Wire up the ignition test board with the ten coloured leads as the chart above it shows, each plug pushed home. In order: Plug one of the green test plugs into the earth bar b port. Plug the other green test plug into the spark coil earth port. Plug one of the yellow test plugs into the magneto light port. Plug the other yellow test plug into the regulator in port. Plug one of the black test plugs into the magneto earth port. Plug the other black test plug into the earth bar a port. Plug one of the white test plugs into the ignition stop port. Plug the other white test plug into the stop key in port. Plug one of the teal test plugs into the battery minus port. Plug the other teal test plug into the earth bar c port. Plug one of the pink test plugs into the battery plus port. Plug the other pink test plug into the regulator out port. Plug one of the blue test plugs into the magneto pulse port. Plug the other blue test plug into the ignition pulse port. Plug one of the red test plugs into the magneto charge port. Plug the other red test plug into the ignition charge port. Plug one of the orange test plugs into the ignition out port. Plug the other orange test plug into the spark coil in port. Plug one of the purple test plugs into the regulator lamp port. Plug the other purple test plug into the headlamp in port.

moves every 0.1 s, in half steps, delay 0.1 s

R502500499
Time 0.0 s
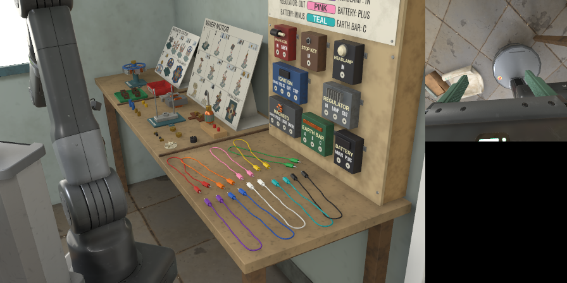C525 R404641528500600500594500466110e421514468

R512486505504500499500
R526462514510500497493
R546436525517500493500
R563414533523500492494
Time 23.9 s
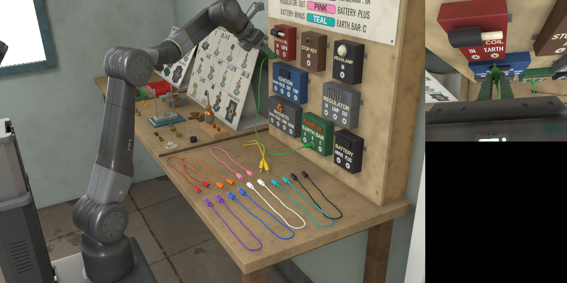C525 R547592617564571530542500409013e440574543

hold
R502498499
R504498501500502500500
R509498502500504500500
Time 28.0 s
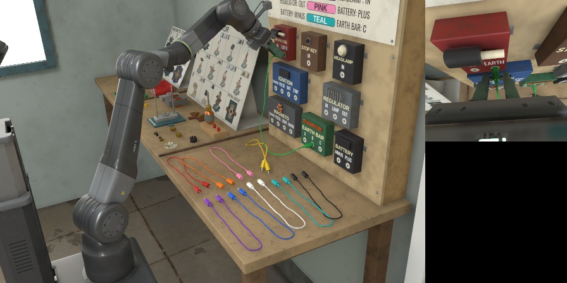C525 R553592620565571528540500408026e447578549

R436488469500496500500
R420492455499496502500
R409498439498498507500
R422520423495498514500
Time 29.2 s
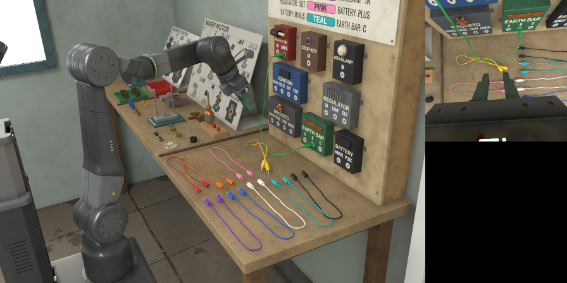C525 R525628585543588520542500409026e423566521

R489588468496500509500
R491570475496500507500
R495552483497500505500
R497530488
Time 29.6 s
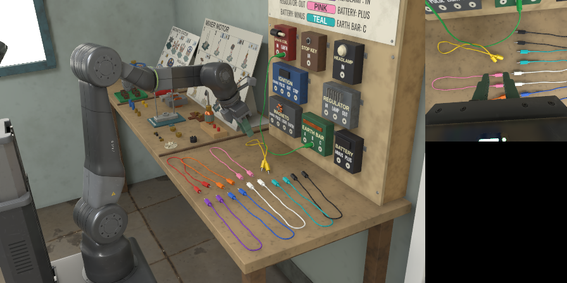C525 R523646578538591517542500409026e425566522

hold
hold
R500498500
hold
hold
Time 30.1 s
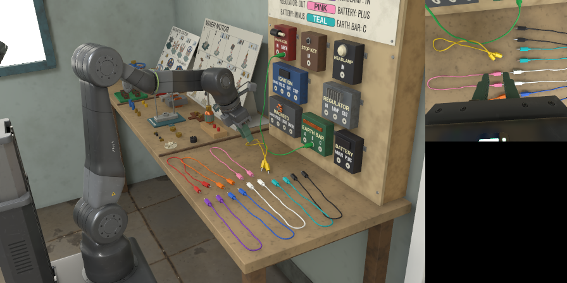C525 R523649577537591517542500409026e426566522

hold
R500498500
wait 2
R500500500499502502500
R502506499499512504500
R505512497498524507500
R509516496496536509500
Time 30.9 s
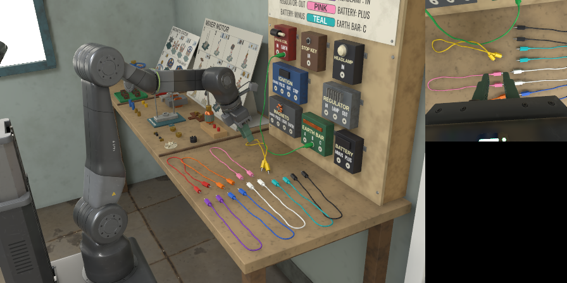C525 R523649578536592516539500408026e427566523

R511520495497546513500
R510522497498550515500
R510524497498550515500
R510524497500548515500
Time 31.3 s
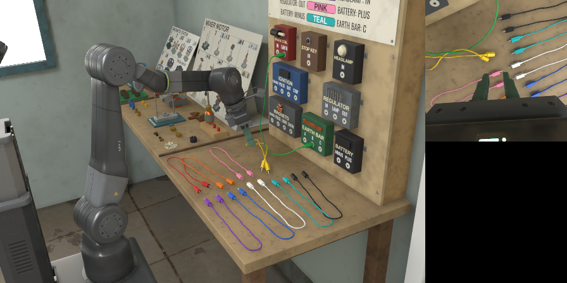C525 R526654577530595503507500400026e433569530

R510522497502548514500
R510522497504550514500
R510522497506550513500
R510522499506548513500
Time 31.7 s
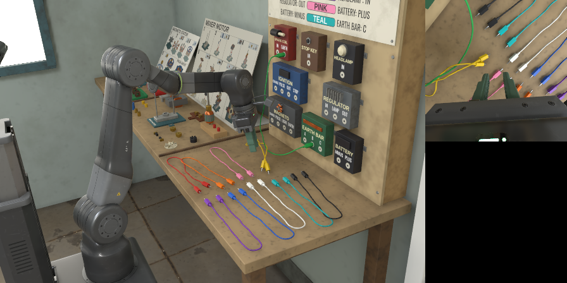C525 R528659577519598494470500405026e442572536

R511522501507548513500
R516524504509550510500
R523524508508548508500
R530526513506542507500
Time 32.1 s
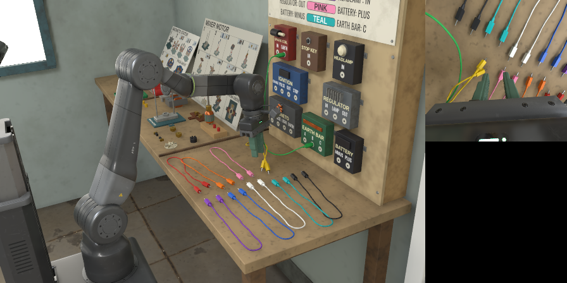C525 R531664577507600495436500423026e449576540

R535526514505536505500
R533524514503528503500
R528518513502520499500
R517508508502510499500
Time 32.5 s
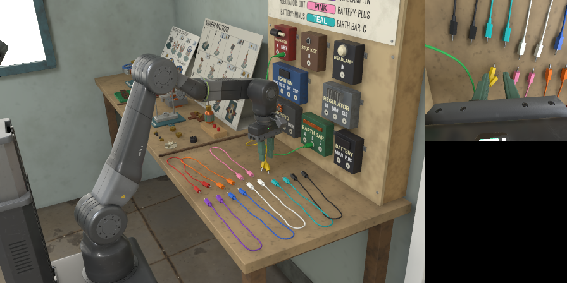C525 R539670580501600497418499443026e458581545

hold
hold
hold
hold
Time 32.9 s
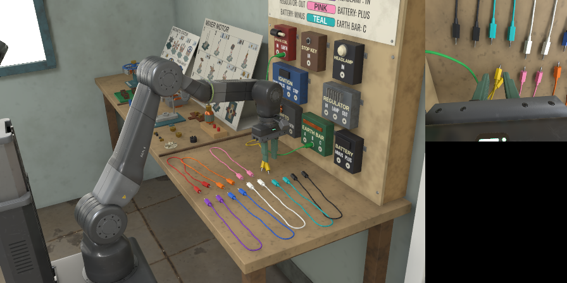C525 R541671581501600497415500447026e461583546

hold
R495518503502500501500
R490534509505500503500
R492536508505500503500
R495528503
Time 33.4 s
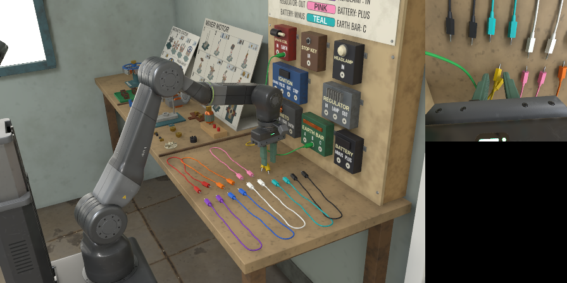C525 R540676583500600500415500447026e461583546

R496516501
hold
R499498498502500499500
R499498498502500499474
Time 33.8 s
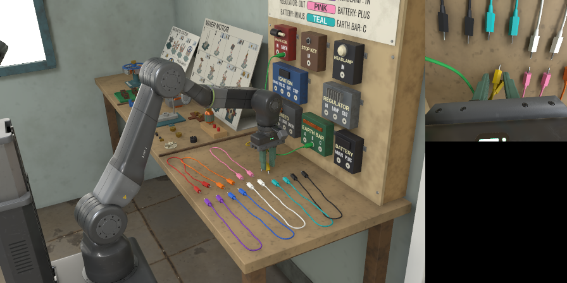C525 R539679583500600500415500447026e462584547

hold
hold
hold
hold
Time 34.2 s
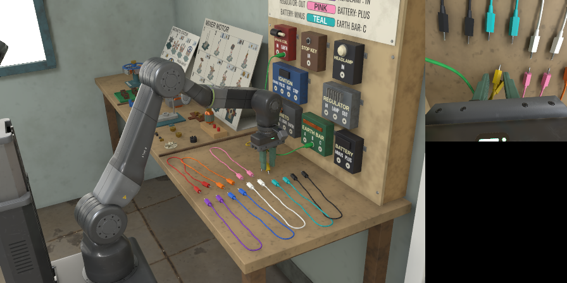C525 R539679583500600501415500447021e462584547

hold
hold
hold
hold
